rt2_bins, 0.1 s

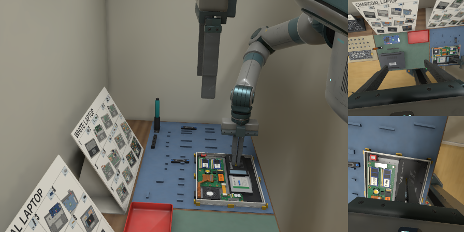R 304 -344 33, 0 0 -100, -100 5 0, 4. L 486 193 513, 0 0 -100, 0 -100 0, 128. Base. Camera 550 908 736, -1 -92 -39, -100 -1 3

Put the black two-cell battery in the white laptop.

0 128 128 128 128 128 128 217 128 128 128 128 128 128 0 128 128 128
